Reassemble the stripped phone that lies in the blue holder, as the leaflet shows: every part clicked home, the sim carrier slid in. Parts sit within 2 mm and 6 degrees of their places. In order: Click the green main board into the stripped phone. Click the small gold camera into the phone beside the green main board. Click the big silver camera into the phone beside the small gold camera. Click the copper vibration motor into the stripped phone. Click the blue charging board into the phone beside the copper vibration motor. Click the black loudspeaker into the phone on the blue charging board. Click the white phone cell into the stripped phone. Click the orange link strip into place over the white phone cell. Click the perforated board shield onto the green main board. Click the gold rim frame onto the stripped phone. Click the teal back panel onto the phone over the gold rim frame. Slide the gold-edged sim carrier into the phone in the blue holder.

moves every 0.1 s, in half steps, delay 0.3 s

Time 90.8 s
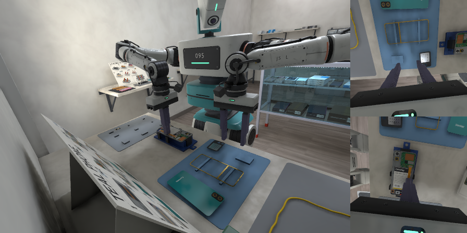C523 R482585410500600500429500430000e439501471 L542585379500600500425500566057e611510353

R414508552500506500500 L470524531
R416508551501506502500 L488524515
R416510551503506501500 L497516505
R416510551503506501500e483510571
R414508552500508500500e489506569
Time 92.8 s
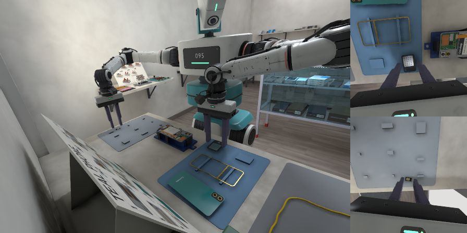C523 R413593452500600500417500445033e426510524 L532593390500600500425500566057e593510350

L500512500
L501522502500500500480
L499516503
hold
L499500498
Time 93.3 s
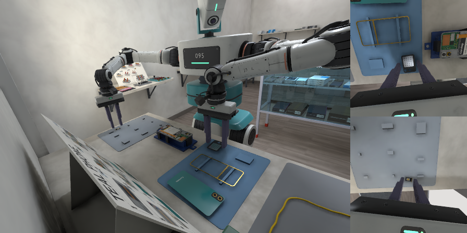C523 R413593452500600500417500445033e426510524 L532595390500600500425500566057e593511350

hold
hold
L500498500
L500484500
L498468501
L485452507500502500500
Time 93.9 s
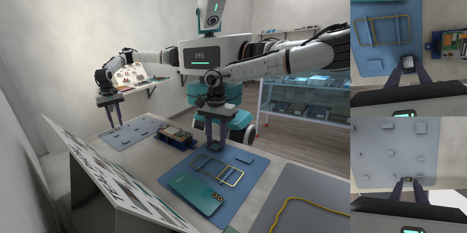C523 R413593452500600500417500445033e426510524 L531596390500600500425500566046e593511350

L466442513
L440456522499504498500e428466505
L419478529500506500500e403474511
L411490532500506500500
L413492531501506502500
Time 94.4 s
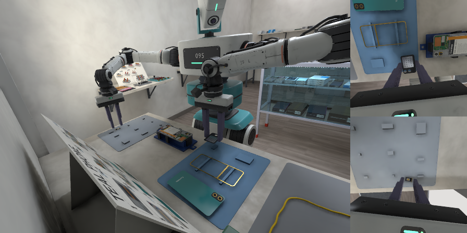C523 R413593452500600500417500445033e426510524 L526585392500600500425500567046e584504351

L423496528501506502500
L436504523501504502500
L461516515501502502500
L485524505
L496518499
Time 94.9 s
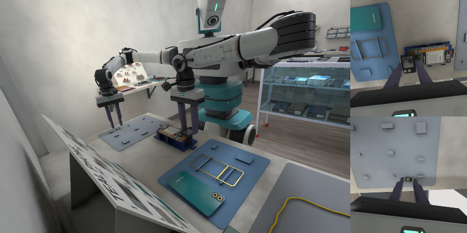C523 R413593452500600500417500445033e426510524 L503582400501600500429501571046e560503356

hold
hold
hold
L502506499
L503514501500502500510
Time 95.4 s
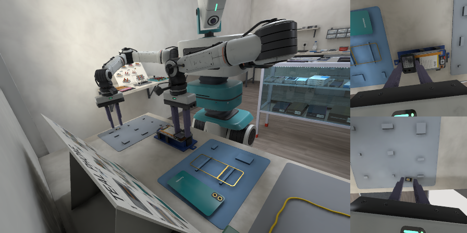C523 R413593452500600500417500445033e426510524 L500586402500600500430500571046e558505356

L501510502500502500508
L500504500500500500500
hold
hold
hold
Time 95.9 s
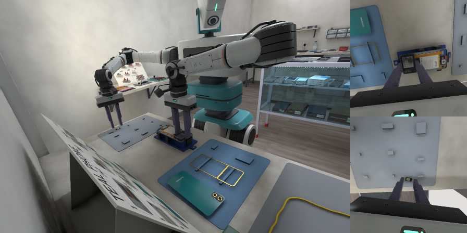C523 R413593452500600500417500445033e426510524 L500588402500600500430500572046e558506356

L500498500
L500494500
L500492500500500500465
L497494497
L494498496
hold
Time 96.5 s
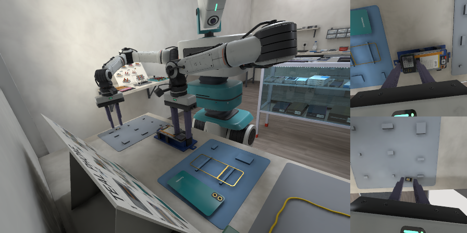C523 R413593452500600500417500445033e426510524 L500587402500600500430500572033e558506356

L499500498
L499500498500500500496
hold
L500502500
L500508500
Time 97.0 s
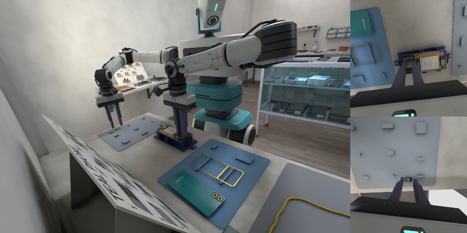C523 R413593452500600500417500445033e426510524 L499586401500600500430500572015e558506356

L500514500e498500501
L500516500
L500522500
L500522500
hold
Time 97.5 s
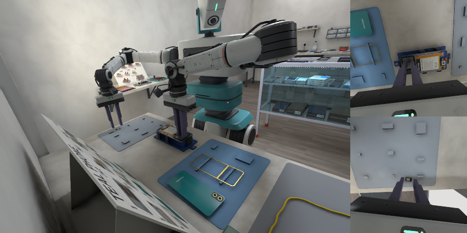C523 R413593452500600500417500445033e426510524 L499587401500600500430500572015e558505356

hold
L500502500
L501482497500504500540
L510470480500520500540
L523468461501540502540
L534486442501558502540
L539504432500570500540e565510480
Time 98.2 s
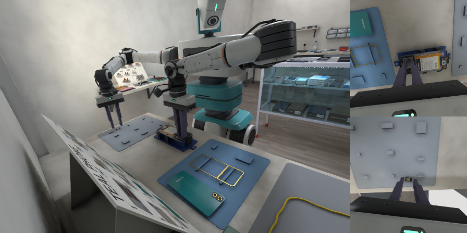C523 R413593452500600500417500445033e426510524 L499585400500600500433500574015e560504356

L540510430499574498533e565508485
L540510430499574498500
L540510430500574500500
L539512428498574501500
L539510428498574501500
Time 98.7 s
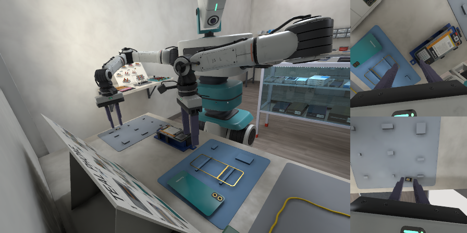C523 R413593452500600500417500445033e426510525 L509584383500600500487500599084e579507351

L539510432499574498500e552510499
L533514441497568499500e540506501
L526518451498556501500e530506503
L517526469500532500500
L508530485
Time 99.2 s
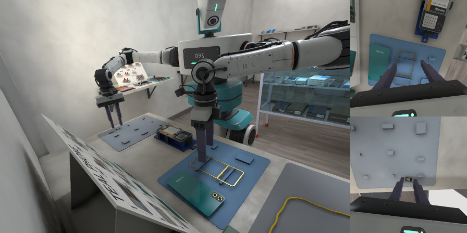C523 R413593452500600500417500445033e426510524 L520587364500600501554499584084e595511350

L503520495
L500506500498500501500
hold
hold
L501512497
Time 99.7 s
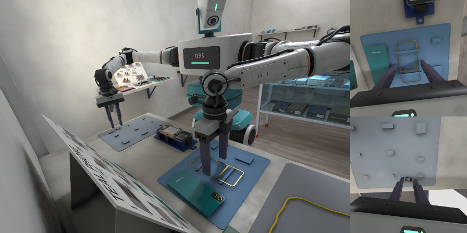C523 R413593452500600500417500445033e426510524 L523593358500600500570500571084e597513350

L502522499500500500480
L502516499
hold
hold
hold
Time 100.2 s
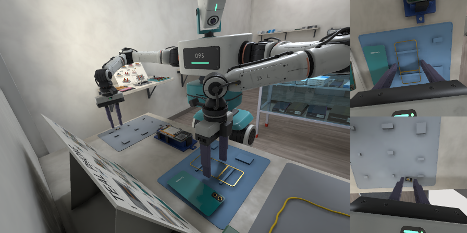C523 R413593452500600500417500445033e426510524 L524595358500600500570500571084e597514350

hold
L500498500
L500482500
L497464503
L486448521
L473444545
L461462566e445474499
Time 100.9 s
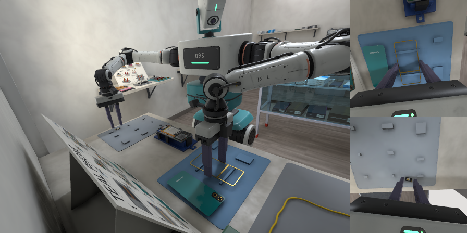C523 R413593452500600500417500445033e426510524 L523593358500600500570500571073e598513350

L451484580
L445496588
L446496590502502499500
L445496588e414490514
L445496588e411484523
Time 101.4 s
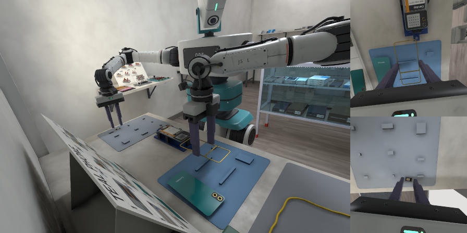C523 R413593452500600500417500445033e426510524 L513583374500600499570500571073e582508350

L445494588
L446496585501502502500
L451500580
L459506568
L474516542
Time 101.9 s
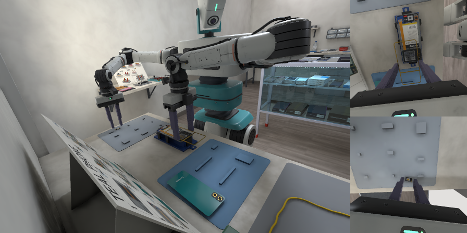C523 R413593452500600500417500445033e426510524 L498582399501600500571500570073e556505357

L487526517
L497518503
L500506500
hold
L500500500
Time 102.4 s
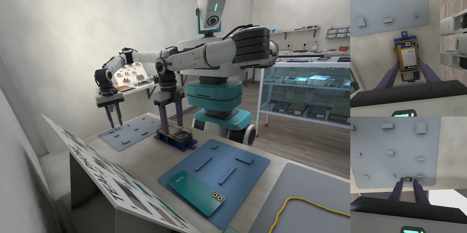C523 R413593452500600500417500445033e426510524 L490586411500600500571500570073e546507362

L500502500
L500508500
L500512500
L500508500
hold
hold
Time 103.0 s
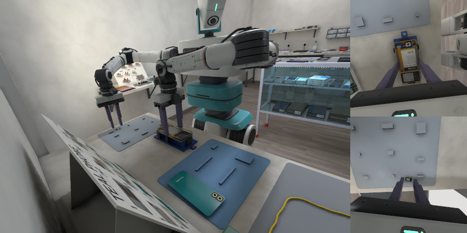C523 R413593452500600500417500445033e426510524 L490587411500600500571500570073e546508362

L500500500500500500510
L500500500500500500508
hold
hold
hold
L500496500
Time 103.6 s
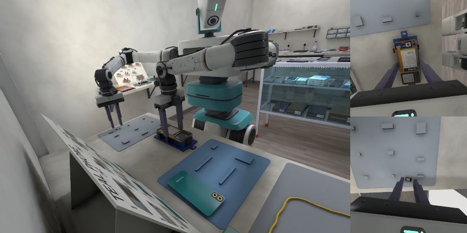C523 R413593452500600500417500445033e426510524 L490588411500600500571500570083e546508362

L500490500500500500483
hold
hold
hold
L500502500
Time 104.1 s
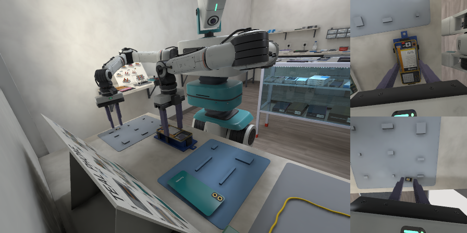C523 R413593452500600500417500445033e426510524 L490586411500600500571500570064e546508362

L500508500
L500514500
L500518500e498502501
L500524500
L500524500
hold
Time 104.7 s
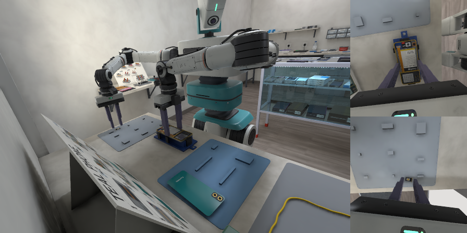C523 R413593452500600500417500445033e426510524 L490587411500600500571500570064e546508362

hold
hold
L500504500
L500486494500500500519
L504470469
L512464441
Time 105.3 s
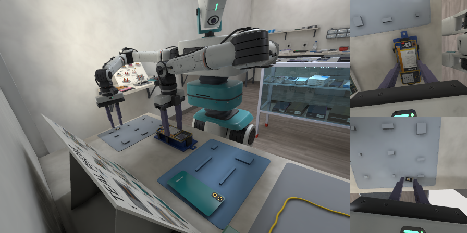C523 R413593452500600500417500445033e426510524 L490587411500600500571500570064e546508362

L517482417500502500500
L516500402
L517508398500502500500e561508474
L518508397500502500500e556504479
L519508399e551506483
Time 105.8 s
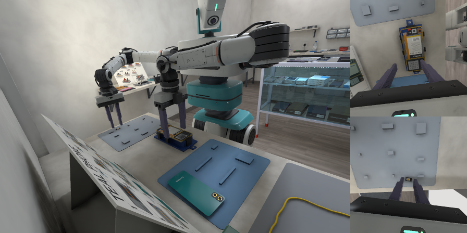C523 R413593452500600500417500445033e426510525 L493582394500600500572500569083e558507356

L519508399498502501500e548506486
L518508397
L518508397499502498500
L518508397499502498500
L518508401498502501500
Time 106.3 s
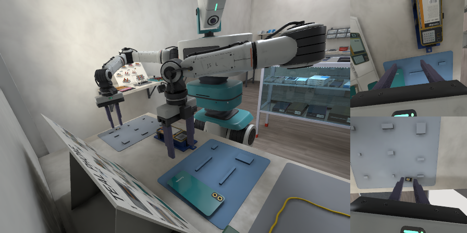C523 R413593452500600500417500445033e426510525 L499584365499600500573500568083e572509351

L516514415
L513522432
L508530460
L503530484e500504500
L499520496e498500501
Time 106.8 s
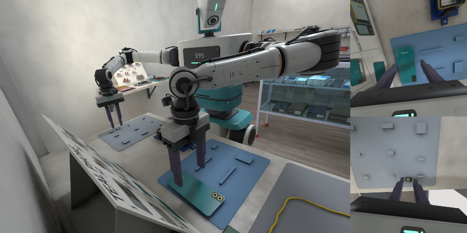C523 R413593452500600500417500445033e426510525 L503588340500600501574500567083e577513350

hold
hold
hold
L502512499
L502522499500502500480
L502516499
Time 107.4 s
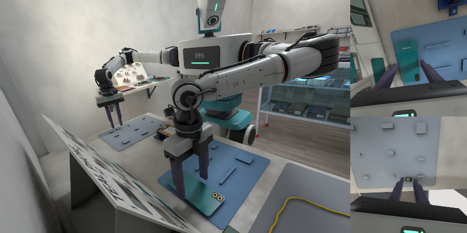C523 R413593452500600500417500445033e426510524 L503593338500600500574500567083e577514350

hold
hold
hold
hold
L500498500
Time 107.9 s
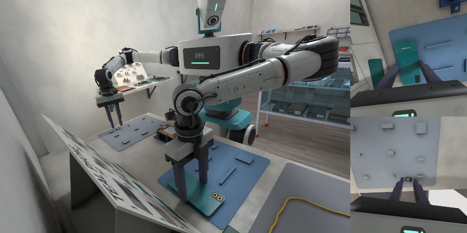C523 R413593452500600500417500445033e426510524 L504595338500600500575500566072e577515350

L500482500
L499464504
L494452527
L490448552500498500500
L485464577
L483484594501498497500e478484505
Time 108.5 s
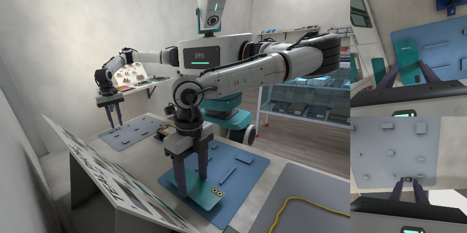C523 R413593452500600500417500445033e426510524 L503589340500600500575500566072e578513350

L481496601e475484506
L481496601502498499500
L483496601
L483494601
L481496601500498500500
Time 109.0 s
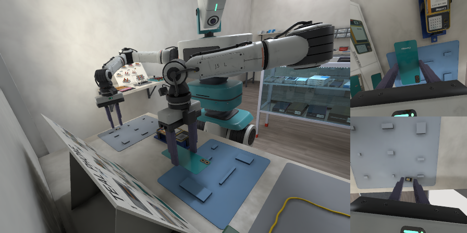C523 R413593452500600500417500445033e426510524 L499583366500600499573500568072e572508351

L481496601e446486520
L481494601503498501500
L482494599
L483498590502498499500
L486504578
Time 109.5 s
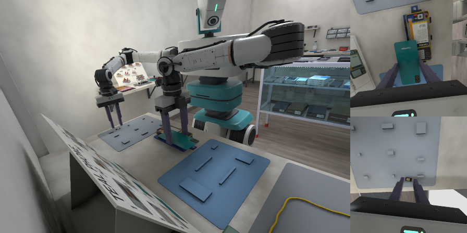C523 R413593452500600500417500445033e426510524 L494582394500600499572500569072e558506356

L490516552
L495526523
L499518504
L500506500
L500500500
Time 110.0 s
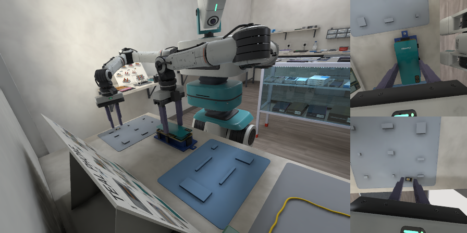C523 R413593452500600500417500445033e426510524 L490585411500600500572500570072e546507362

hold
L500500500
L500506500
L500512500
L498510501
hold
L500500500
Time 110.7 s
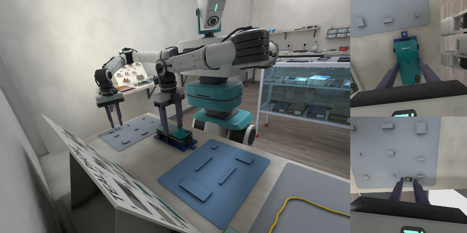C523 R413593452500600500417500445033e426510525 L490586411500600500572500570072e546508362

hold
L500500500500500500510
L500500500500500500508
hold
hold
hold
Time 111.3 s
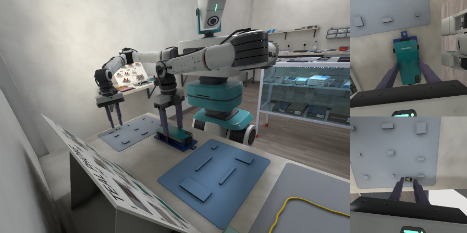C523 R413593452500600500417500445033e426510525 L490587411500600500572500570072e546508362

L500494500e499488503
L500490500500500500470
hold
hold
hold
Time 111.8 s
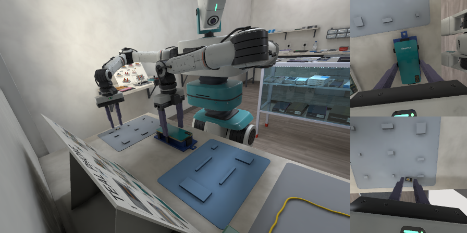C523 R413593452500600500417500445033e426510524 L490586411500600500572500570059e546507362

hold
L500508500
L500516500
L500520500
L500524500
L500526500
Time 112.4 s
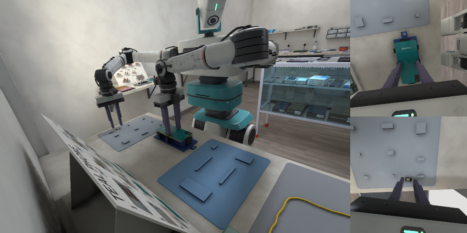C523 R413593452500600500417500445033e426510524 L490587411500600500572500570050e546507362

L500524500
L500524500500500500500
hold
hold
R497510499 L500508500
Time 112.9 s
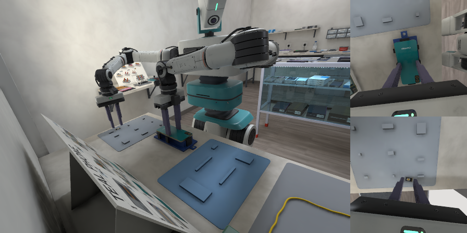C523 R413593452500600500417500445033e426510524 L490587411500600500572500570050e546508362

R497518499 L503490497500496500540
R499520498 L516468484500486500540
R502516499500500500497 L534452470500472500540
L554462455500456500540
R500504500 L566478440500446500540e587482465
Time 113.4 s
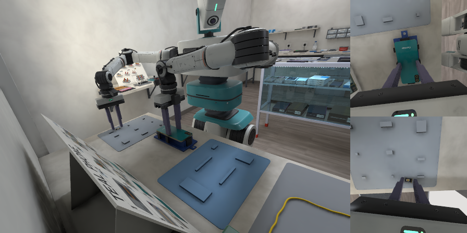C523 R413596452500600500417500445033e426511524 L492584410500600500568500573060e548506361

R500502500500500500497 L572484436500442500538e595484468
L572486436500440500500e599492474
R500500500500500500497 L572486436501440497500e599498480
L572486436501440497500e599498488
R500500500500500500497 L572486436499440498500
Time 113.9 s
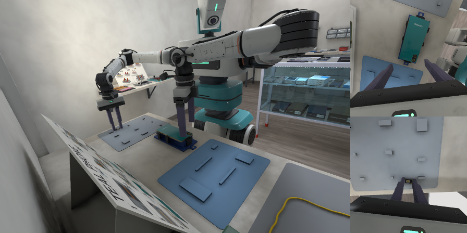C523 R413597452500600500417500445027e426512524 L509577394499600500524500597128e572502353

L574484437499440498500
L572484436499442498500
L572486436499442498500
L568488439499444498500
L560488446499450498500
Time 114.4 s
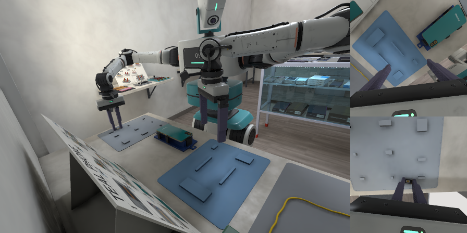C523 R413597452500600500417500445024e426512524 L530573376499600500466499594128e601503352

L545490458499462498500
L529494473499476498500
L515496487499488498500
hold
hold
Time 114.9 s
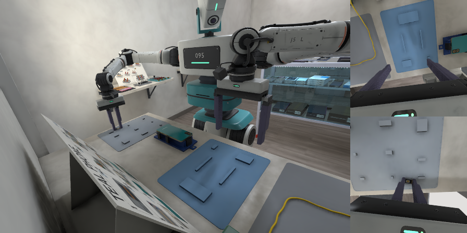C523 R413597452500600500417500445024e426512524 L544570364500600500431499572128e619508357

hold
R500484500500500500496
R500472500500504500500
R501478502500522500500
R503492501500540500500e501488497
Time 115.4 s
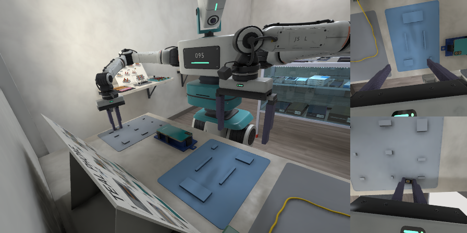C523 R413596452500600500417500445024e426511524 L545569363500600500430500571128e619508357

R502498499500558500500e501492497 Le498494501
R500498500500568500500
R501500502500572500500
R501500502500574500500
R502500499500574500500e501492496
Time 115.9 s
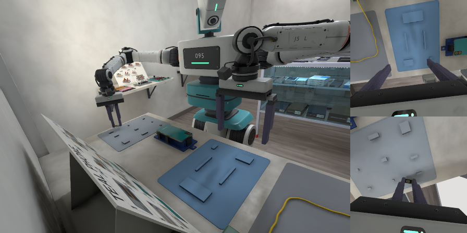C523 R413593452500600500401500484024e426509525 L545569363500600500430500571128e619507357

R502500499500572500500
R500500500500572500500
R501500502499574498500
R501500502499574498500
R502500499500574500500e500496500
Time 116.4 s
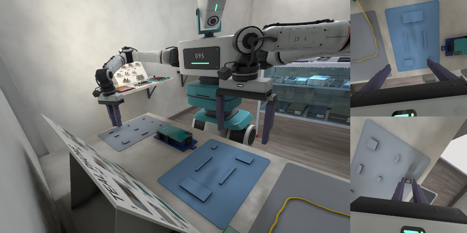C523 R414593452499600500415500552024e426509524 L545570363500600500430500571128e619508357

R502500499500574500500
R502500499500572500500 L500502500
R501502502500572500500e501496502
R501500502500574500500
R502500499500574500500
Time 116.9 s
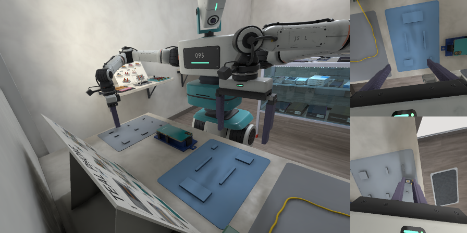C523 R414593452500600500470500595024e426509525 L545570363500600500430500571128e619507357

R502500499500574500500
R500500500500572500500e501492497
R501502502499572498500
R502502499500564500500
R503508501500552500500
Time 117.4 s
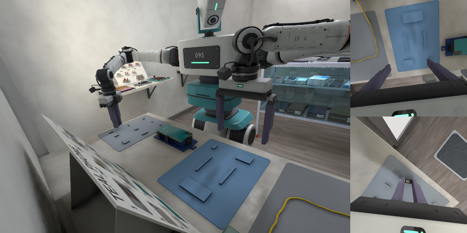C523 R414593452500600500539500592024e426508524 L545570363500600500430500571128e619507357

R502518499500530500500
R500524500500510500510
R498516501500502500508
hold
hold
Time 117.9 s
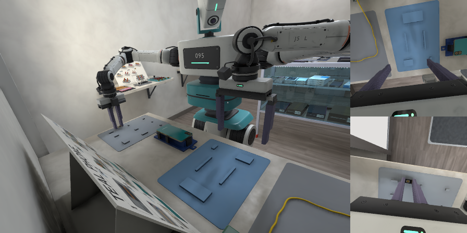C523 R415596452500600500571500570024e426509524 L545570363500600500430500571128e619507357

hold
hold
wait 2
R503488501500496500496
R503476501497488499500
R500482500496464495496
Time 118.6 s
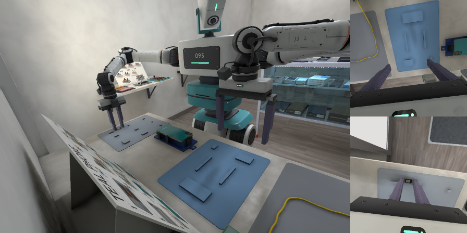C523 R414597452500600500571500570032e426509524 L545570363500600500430500571128e619507357

R501492502495442491500e501502510
R501498502494432489496e501500502
R501498502494430489500
R503498501498430488500
R503498501500430487500
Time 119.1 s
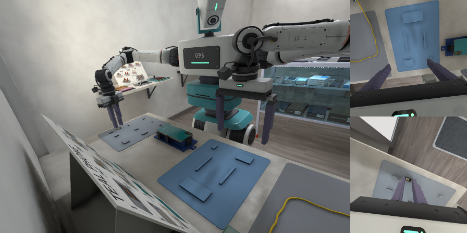C523 R415593453506600497539500592020e426509526 L545570363500600500430500571128e619507357

R503498501500430487500
R503498501503430489500
R503498501504430488500e496496457
R501498502504432488500
R501498502506440492500
